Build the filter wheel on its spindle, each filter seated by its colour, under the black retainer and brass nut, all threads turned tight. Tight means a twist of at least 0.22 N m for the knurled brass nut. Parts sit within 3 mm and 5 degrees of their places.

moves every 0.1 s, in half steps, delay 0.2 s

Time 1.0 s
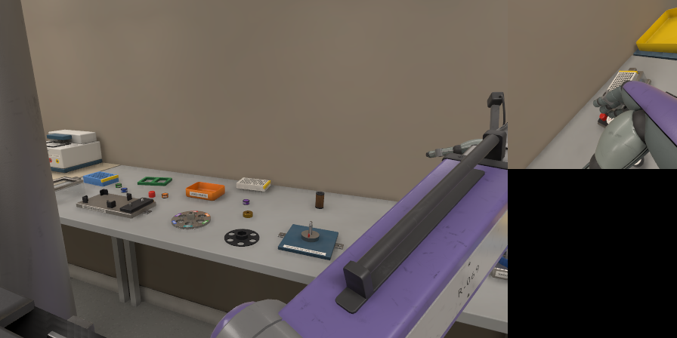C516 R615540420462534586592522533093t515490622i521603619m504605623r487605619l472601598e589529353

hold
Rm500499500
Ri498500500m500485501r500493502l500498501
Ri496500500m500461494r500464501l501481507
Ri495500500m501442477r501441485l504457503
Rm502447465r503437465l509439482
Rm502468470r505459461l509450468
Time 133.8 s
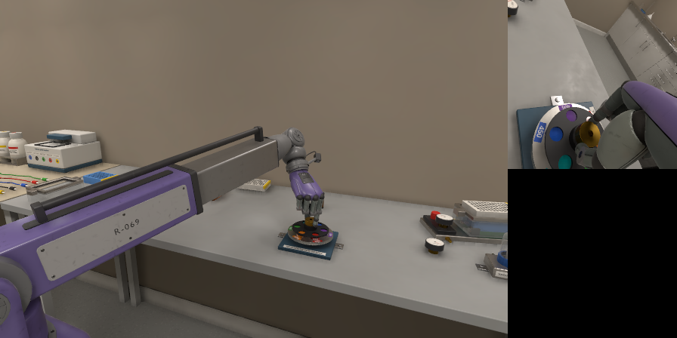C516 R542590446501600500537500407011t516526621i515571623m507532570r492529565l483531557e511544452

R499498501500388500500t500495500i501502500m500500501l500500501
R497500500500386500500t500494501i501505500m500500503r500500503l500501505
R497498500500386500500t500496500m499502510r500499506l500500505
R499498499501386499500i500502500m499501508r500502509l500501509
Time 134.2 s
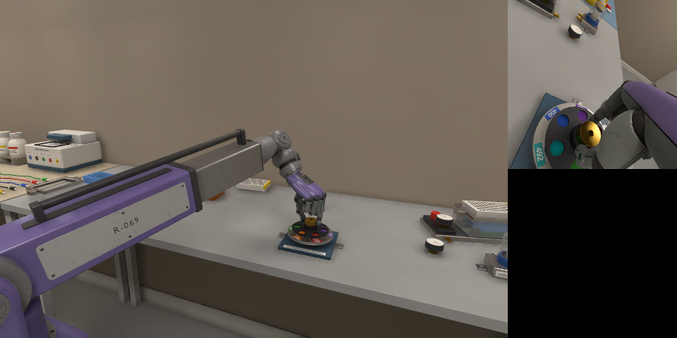C516 R542590446500600500584500446014t515524621i515573623m507532570r492529565l482531556e499544440

R500498497501386499500t500499500m499502509r500502507l500500505
R500498497501388499500m500501504r500501504l500500506
R500496497503388500500m500501503r500501504l500501506
R500496497503384500500m500501503
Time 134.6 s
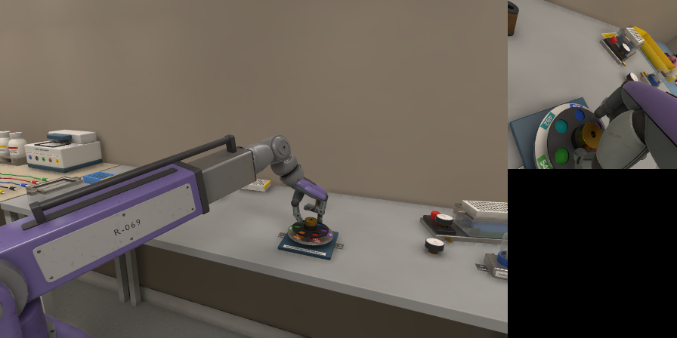C516 R542591446499600499597501522020t515520621i515577623m506533579r492530574l482531564e497545421

R500496497503384500500m500501503l500501502
R501498499503386500500m500501503l500501502
R501498499501386501500m500501503
R501496499501394501500m500501503
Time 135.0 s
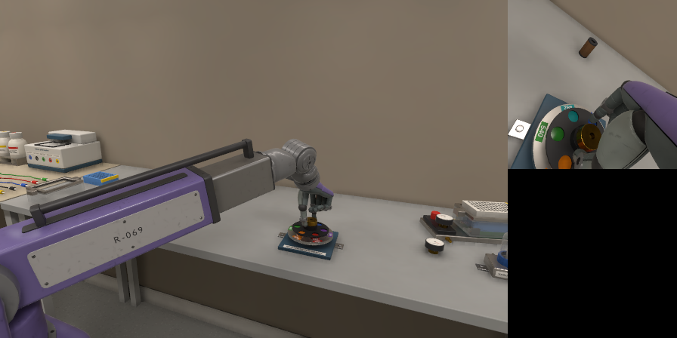C516 R541591446500600499553501584021t515519622i515576623m506534583r492531578l482532569e509544408

R500496500501430501500m500501502
R501498499501468501500
R499498499501492501500
hold
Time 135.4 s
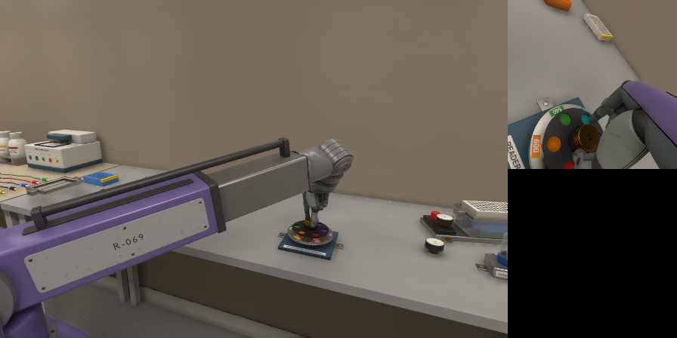C516 R542590446501600499489501599022t515519622i515576623m507535586r492531578l482532570e526544407

hold
R500498497500502500500t500503500i500493500
R500500497500506500500t500506500i500489499
R500498497500510500500t500509500i501487499
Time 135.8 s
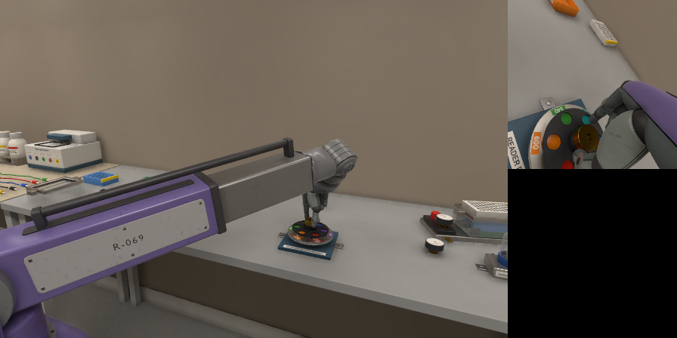C516 R542590446500600500485500599022t515519622i515576623m507536587r492531578l482532570e528544407

R500498500500518500500t500511500i501488498
R500498500500538500500t500502499i500496499
R499500499500560500500t501509497i501490498m500499497r500499497l501500498
R499500499500582500500t502516494i502484496m500498496r500499496l502499496
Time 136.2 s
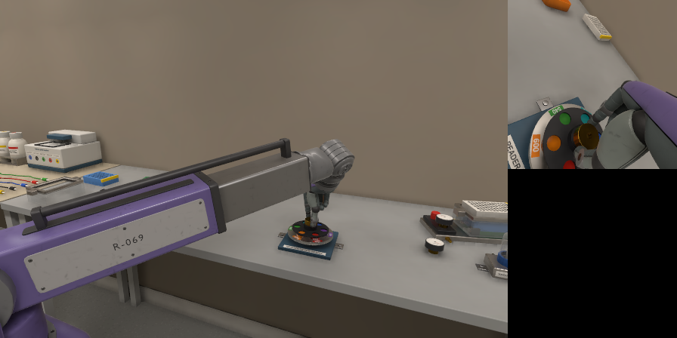C516 R542590446500600500496500600013t515523623i516567623m507536587r492531578l482532570e526544407

R499498499500598500500t502515495i502485497m500498496
R499498499500606497500t502516495i502483496m500498496r500499496l502499496
R499498499500608497500t503515495m500498496r500499496l501499496
R497498500500610497500m500498496r500499496l501499496
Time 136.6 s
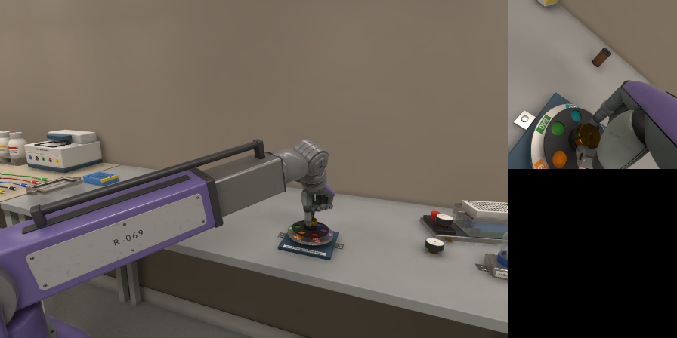C516 R542591446498600500552501585010t514525621i515567623m507534583r492530575l483531566e512544407

R497498500499608499500t504514496m500499496r500499496l501499496
R497498500499608499500m500499496r500499496l501500496
R497498500499608499500m500499496r500499496
R497498500497608500500m500499496r500499496l500500498
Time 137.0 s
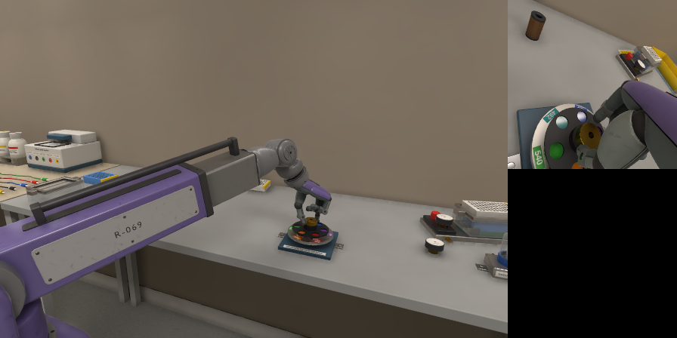C516 R542591446499600501597501526009t514526621i515567623m507532578r492529571l484530561e498545417

R497498500499610501500m500499496r500500496l500500498
R497498500499608501500
R496498501499608501500m500500497r500500497l500501499
R496498501499610501500
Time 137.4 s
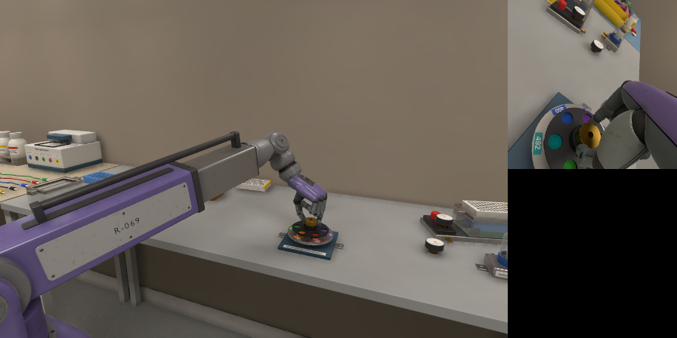C516 R542591446500600501588501452008t515526621i515568623m507531574r492528567l483530558e498544435

R496498501499602501500
R497498503497566503500m500501498r500501498
R497498503497528503500
hold
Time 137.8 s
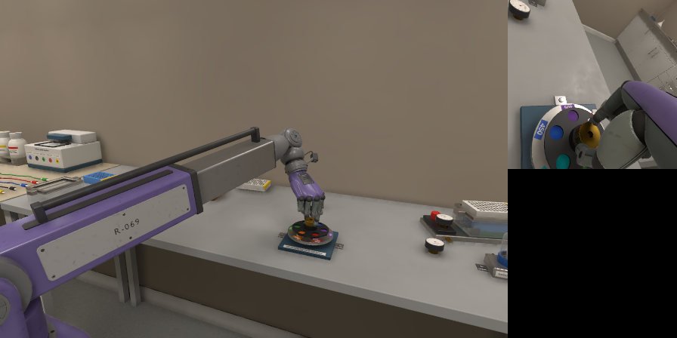C516 R542591445501600501535500406008t516527621i515568623m507532572r492528565l483531557e509544451

hold
R496498504501498501500t501509497i502486497
R496498504501492501500t500503499i500495499
R496498504501474501500t500499500i501500500r500499500
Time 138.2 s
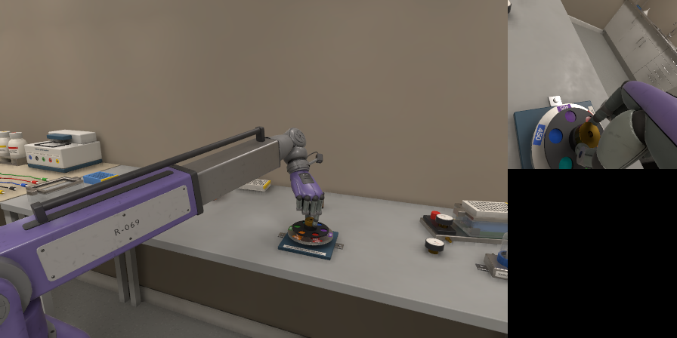C516 R542591445501600500530499405009t516527621i515568623m507532570r492529564l483531557e513544453

R497498503500452503500i500499500r500499500
R496498501501424501500t499498500i500499500r500500499
R497498500500400500500t500498500i500498500r500501500
R497498500500388500500t500496500i501499500
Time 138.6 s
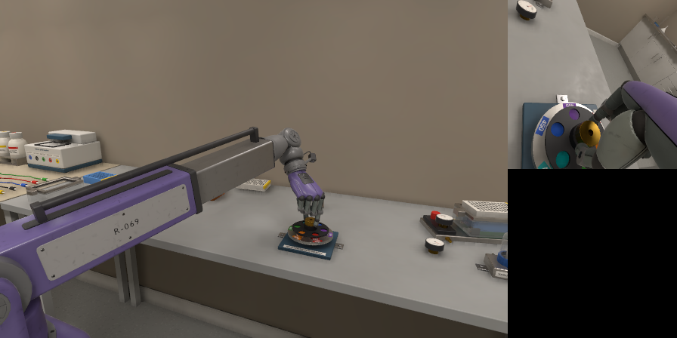C516 R542591446500600500551500414011t516526621i514572623m507532570r493528565l483531557e509544451

R499498499500386500500t500496500i501500499
R499498499501386499500
R499498499501388499500
R499498499501386499500r500500499
